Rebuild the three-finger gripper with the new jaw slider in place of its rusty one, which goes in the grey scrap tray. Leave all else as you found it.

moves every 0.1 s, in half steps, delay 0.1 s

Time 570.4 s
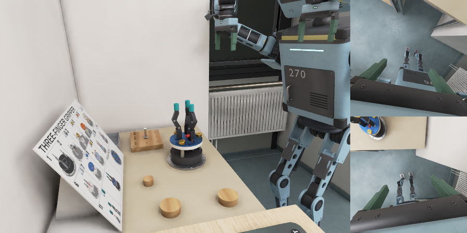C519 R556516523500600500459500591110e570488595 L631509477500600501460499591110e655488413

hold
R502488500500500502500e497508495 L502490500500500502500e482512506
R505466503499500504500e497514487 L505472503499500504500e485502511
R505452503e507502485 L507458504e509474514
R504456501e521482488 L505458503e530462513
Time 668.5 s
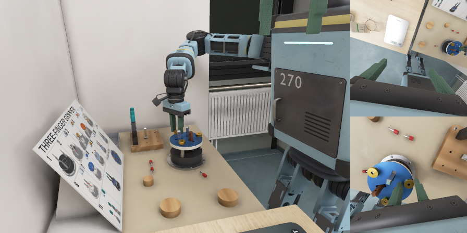C519 R498591461500600500437500578031e524507529 L551501361500600501471499596110e592481308

R498500500500614498500
R500500500500614500500e500496498
R500500500500614500500
R500500500500614500500
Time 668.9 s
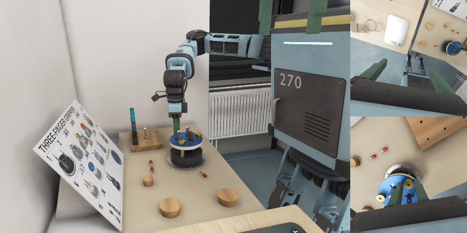C519 R498591461500600500518500598031e524507528 L551500361500600501471499596110e592481308

R500502502500614500500e500498500
R500500500500614500500
R500498500500614500500
R502500500500614500500e500498500
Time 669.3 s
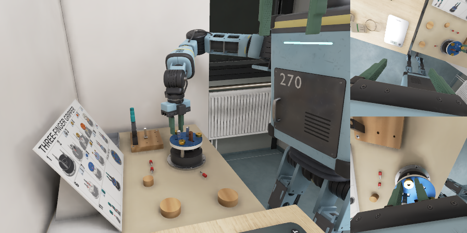C519 R498592461500600500591500542031e524507528 L550501361500600501470499596110e592481308

R500500500500614500500
R500500500500614500500
R500500500500614500500e500498498
R500500500500614500500
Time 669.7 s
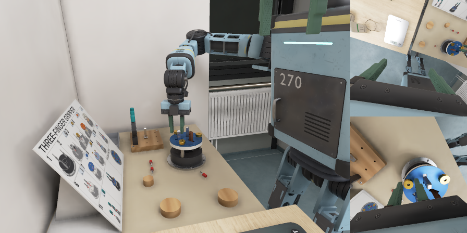C519 R498592462500600500591500459031e524506528 L551501361500600501471499596110e592481308

R498500500500614500500
R500502502500614500500e498498498
R500500500500614500500
R500498500500614500500
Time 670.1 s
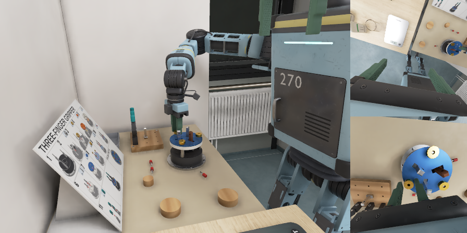C519 R498592462500600500539500408031e524506528 L550501361500600501470499596110e592481308

R500500500500614500500e500496498
R500500500500614500500
R500500500500614500500
R500502500500616500500e498498498
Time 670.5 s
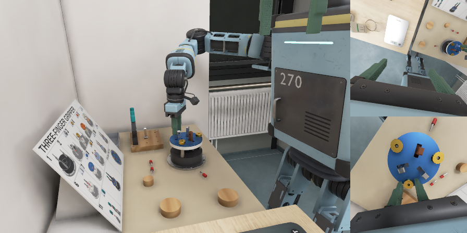C519 R498592461500600500447500415031e524506528 L551501361500600501471499596110e592481308

R500500500500616500500
R500498500500614500500
R500498500500614500500e500496500
R500500500500570500488
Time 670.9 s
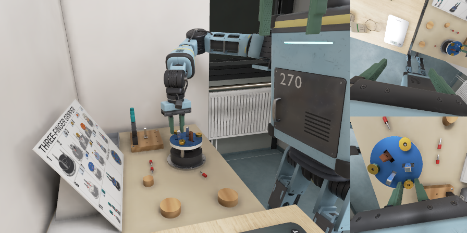C519 R498592462500600500401500484031e524505528 L551501361500600501471499596110e592481308

R500500500500482500500
R500500500500414500500
R500500500500390500500e500500500
R500500500500384500500
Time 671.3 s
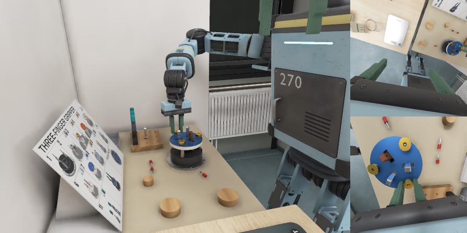C519 R498591462500600500416500445024e524505528 L551501361500600501471499596110e592481308

R500500500500384500494
R500500500500386500500e500500500
R500500500500386500500
R500500500500386500500
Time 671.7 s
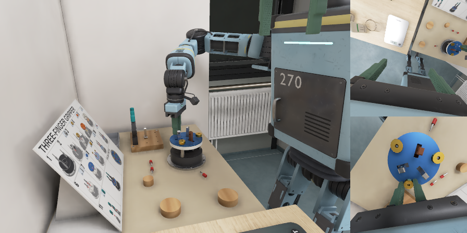C519 R498591462500600500487500401024e524506528 L551501361500600501471499596110e592481308

R500500500500386500500e500500500
R500500500500386500500
R500500500500386500500
R500500500500386500500e500500500
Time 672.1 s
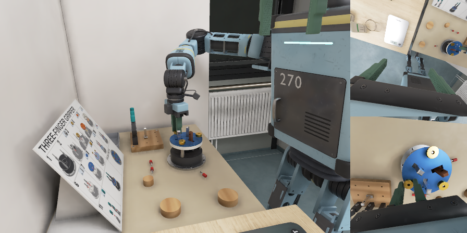C519 R498591462500600500558500418024e524506528 L551501361500600501471499596110e592481308

R500500500500386500500
R500500500500386500500
R500500500500386502500e500500500
R500500500500386502500
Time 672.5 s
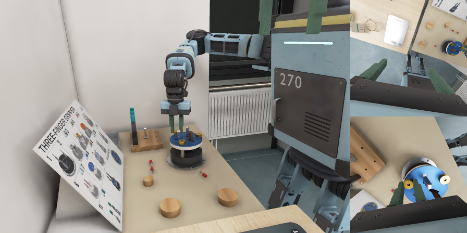C519 R498591462500600500600500500024e524506528 L550501361500600501471499596110e592481308

R500500500500386500500
R500500500500386500500e500500500
R500500500500386500500
R500500500500384500500
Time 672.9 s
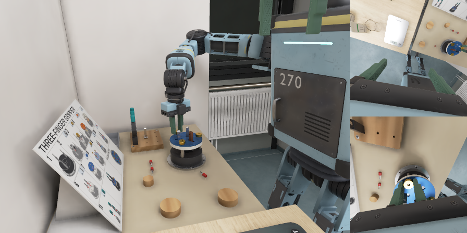C519 R498591462500600500566500575024e524506528 L551501361500600501471499596110e592481308

R500500500500384500500e500500500
R500500500500386500500
R500500500500386500500
R500500500500386500500e500498500
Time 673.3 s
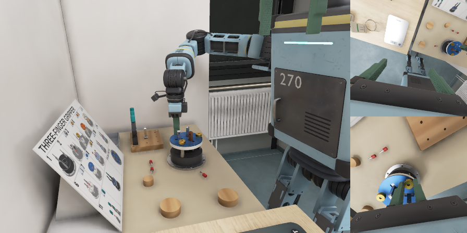C519 R498591462501600500496500600024e524507528 L551501361500600501471499596110e592481308

R500500500500386500500
R500500500500386500500
R500500500500396500500
R500500500500438500500e500496500
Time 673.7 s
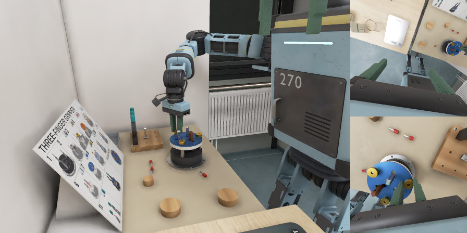C519 R498591462501600500418500557024e524508528 L551501361500600501471499596110e592481308

hold
hold
hold
R500500500500548500515
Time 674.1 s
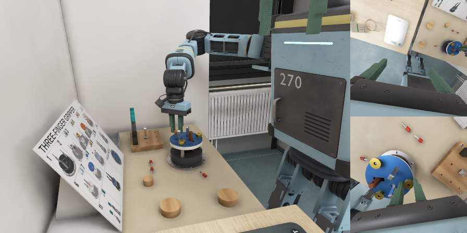C519 R498591462501600500413500549024e524507528 L551501361500600501471499596110e592481308

R500500500500594500507
R500500500500612500500e502496500
R500500500500614500500
R500498500500614500500
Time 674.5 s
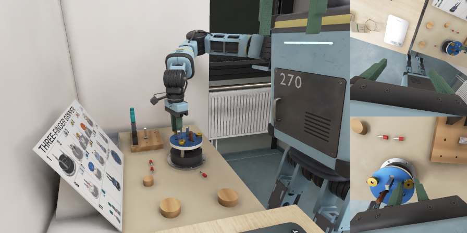C519 R498591462501600500461500592031e524507528 L551500361500600501471499596110e592481308

R502502500500614500500e500498502
R500500500500614500500
R498500498500614500500
R500500500500616500500e500496500
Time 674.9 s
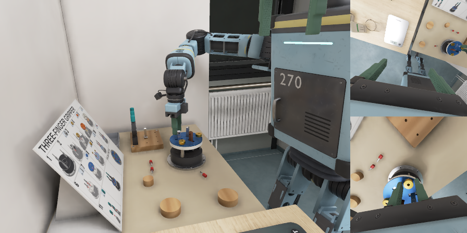C519 R498591461500600500553500585031e524507528 L550501361500600501470499596110e592481308

R500500500500614500500
R500500500500614500500
R500500500500614500500
R500500500500612500500e500496500
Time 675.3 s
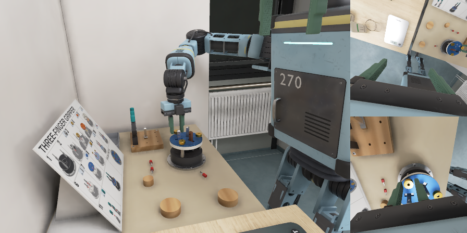C519 R498591461500600500599500515031e524507528 L551501361500600501471499596110e592481308

R500500500500614500500
R500500500500614500500
R500500500500614500500e500496498
R500500500500614500500
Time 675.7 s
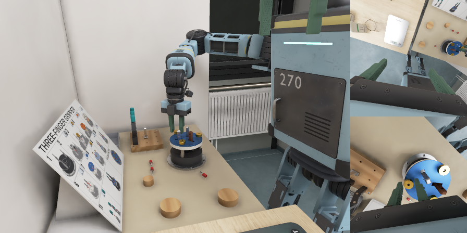C519 R498591462500600500577500436031e524506528 L551501361500600501471499596110e592481308

R500500500500614500500
R500502500500614500500e498496498
R500500500500614500500
R500498500500614500500
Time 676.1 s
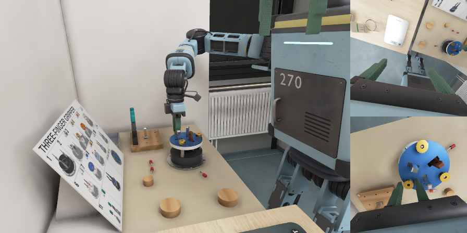C519 R498591461500600500502500400031e523505528 L550501361500600501470499596110e592481308

R500498500500614500500
R500500500500614500500e499494496
R500500500500614498500
R500500500500614498500
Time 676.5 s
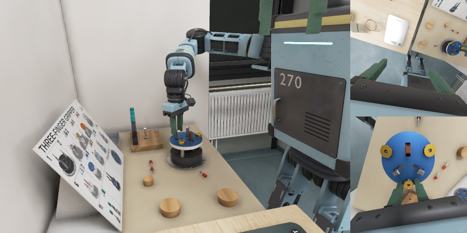C519 R498591462500600500433500425031e524505528 L551500361500600501471499596110e592481308

R502502500500614500500
R500500500500612500487e500494498
R500498500500546500500
R500498500500456500500
